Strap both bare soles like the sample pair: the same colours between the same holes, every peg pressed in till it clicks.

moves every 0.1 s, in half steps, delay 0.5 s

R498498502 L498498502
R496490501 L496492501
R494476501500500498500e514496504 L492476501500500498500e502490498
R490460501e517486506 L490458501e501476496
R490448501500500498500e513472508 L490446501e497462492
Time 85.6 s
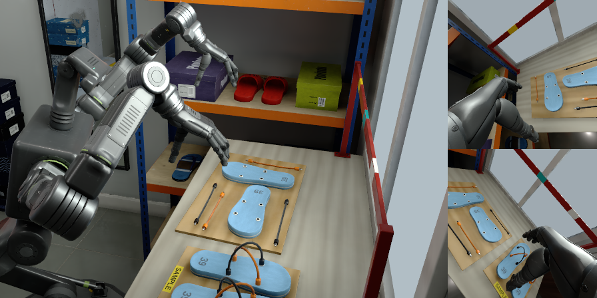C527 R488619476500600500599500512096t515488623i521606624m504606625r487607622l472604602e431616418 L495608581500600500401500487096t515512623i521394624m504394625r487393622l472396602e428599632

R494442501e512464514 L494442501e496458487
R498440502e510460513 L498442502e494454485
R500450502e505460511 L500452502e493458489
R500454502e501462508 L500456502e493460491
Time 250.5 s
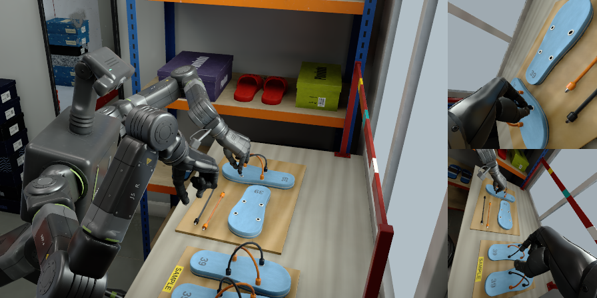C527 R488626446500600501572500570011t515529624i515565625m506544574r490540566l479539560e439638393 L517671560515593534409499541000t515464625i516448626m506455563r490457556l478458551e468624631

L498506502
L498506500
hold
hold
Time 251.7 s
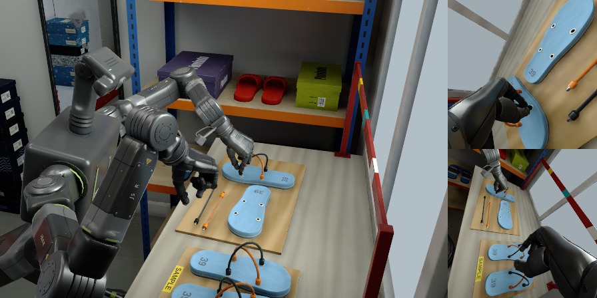C527 R488626446500600501572499570011t515529624i515565625m506544574r490540566l479539560e439638393 L518673561509594532409494541000t516464625i517448626m506455563r490457556l478458550e467626632

L498502502507500493500i496505497
hold
Li498507497
Li501508496
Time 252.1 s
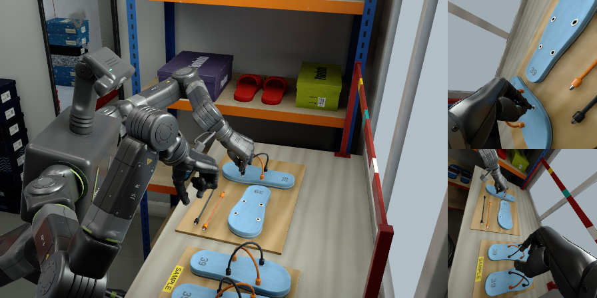C527 R488626446500600501572500570011t515529624i515565625m506544574r490540566l479539560e439638393 L520673562515591539409497541000t512455623i523457623m506455563r490457556l478458551e468625630

hold
Lt506493498
Li498506497
hold
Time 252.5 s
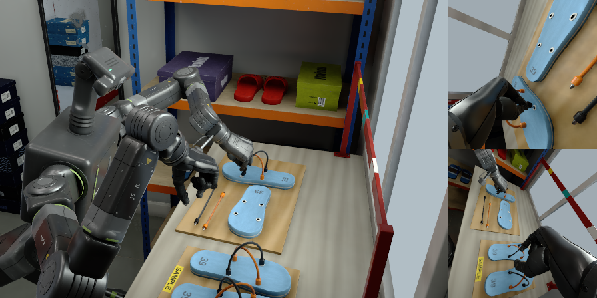C527 R488626446500600501572499570011t515529624i515565625m506544574r490540566l479539560e439638393 L520674562519588543409500542000t508452622i518457623m506455563r490457556l478458551e469625629

Lt505496499i497504498l500500501
Lt504506501i496496501m500501505r500502503
Lt504517502i496484503m500503507r500501505l501502505
Lt507519503i497478503m500501506r500501506l501503508
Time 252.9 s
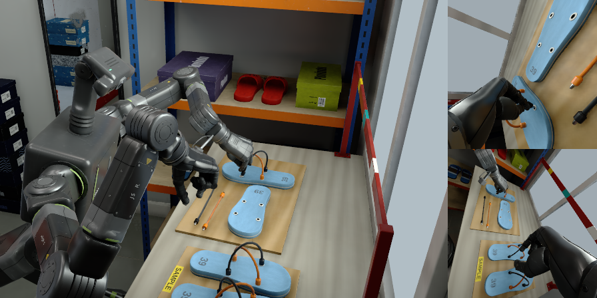C527 R488626446500600501572500570011t515529624i515565625m506544574r490540566l479539560e439638393 L520674562519588543409500542000t511451622i521459622m506455563r490457556l478458551e469625629

Lt507517503m500500506r500501504
Lm500500503r500500502
Li499496500m500500502r500500502
Lm500499502r500500502l500500501
